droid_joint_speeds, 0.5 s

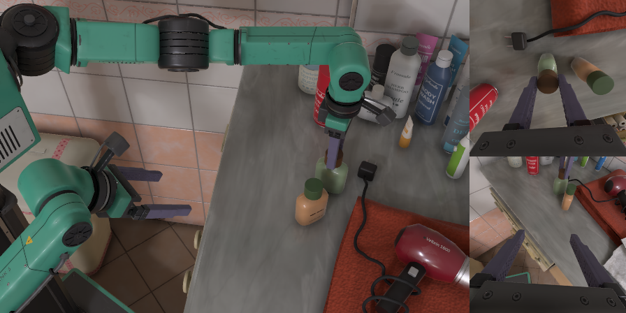R joints 43 11 -53 110 -130 74 -2, 348 189 215, 21 71 -67, 96 -28 0, 79. L joints 65 49 -29 23 -134 90 -22, 496 508 103, 0 0 -100, 21 -98 0, 35. Torso joints 881. Camera 781 -168 960, -40 50 -77, 80 60 -3

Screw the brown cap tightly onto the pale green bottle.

[-0.08, 0.01, -0.04, -0.02, -0.07, -0.14, -0.02, 0.01, -0.22, 0.15, 0.03, 0.42, 0.15, 0.15, 0.38, 0.64, 0.000]
